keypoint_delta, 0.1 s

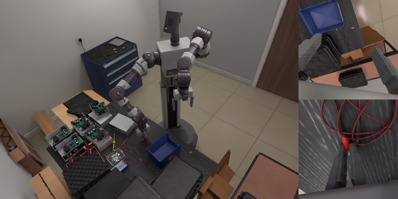R -167 1355 970, 0 100 0, -80 0 -60, 8. L 132 896 868, 0 100 0, 98 0 18, 104. Camera 2102, -6 68 73, 100 9 0

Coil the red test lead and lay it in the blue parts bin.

R499500502494500495507500505 L500498501459500493539499502
